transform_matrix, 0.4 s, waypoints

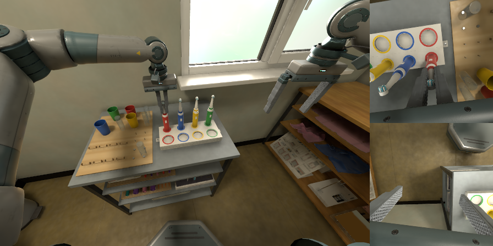R 496 -388 1039, 0 0 -100, 0 100 0, 128. L 607 90 952, 1 0 -100, -18 98 0, 14. Base. Camera 134 -3 1324, 72 -1 -70, -2 -100 0
right matrix: -1.000 0.001 -0.001 0.496 0.001 1.000 0.000 -0.388 0.001 0.000 -1.000 1.039; gripper: 0.128
left matrix: -0.984 -0.178 0.010 0.607 -0.178 0.984 0.001 0.090 -0.010 -0.001 -1.000 0.952; gripper: 0.014
base: 0.000 0.000 0.000

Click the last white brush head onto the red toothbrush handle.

right matrix: -1.000 0.001 -0.002 0.498 0.001 1.000 0.000 -0.388 0.002 0.000 -1.000 1.038
left matrix: -0.984 -0.178 -0.003 0.608 -0.178 0.984 0.002 0.091 0.003 0.002 -1.000 0.952; gripper: 0.026
base: 0.000 0.000 -0.001
